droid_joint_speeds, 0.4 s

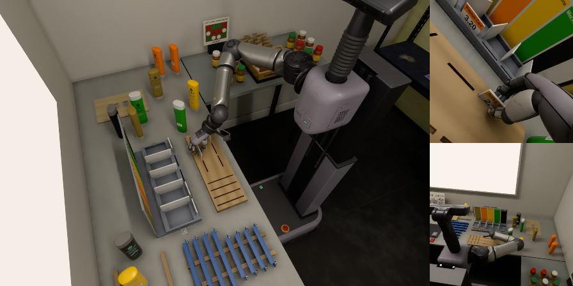R joints 80 62 73 119 -146 -57 78, 474 -159 23, 0 0 -100, 100 0 0, 14, tips 13 26 105, 20 52 105, 5 52 105, -8 33 55. Torso joints 809. Base. Camera 677 472 955, -24 -55 -80, -92 39 1

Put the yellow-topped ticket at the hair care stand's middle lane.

[0.00, 0.00, 0.00, 0.00, 0.00, 0.01, 0.00, 0.85, 0.000, 0.006, 0.000, 0.000, -0.005, 0.000, 0.001, -0.004, 0.001, 0.000, 0.000, 0.000, 0.000, 0.000, 0.000, 0.000]
